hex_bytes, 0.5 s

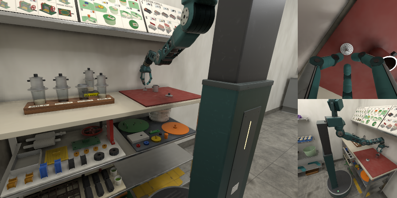R -25 193 1228, 1 100 -1, 67 -1 -74, 21, tips 0 -19 152, 16 9 152, -16 10 152. Base. Camera 266, 1 26 96, 100 -3 0

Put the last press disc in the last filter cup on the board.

8237F38167F07EE816DAB800800800800800800800800800800800800
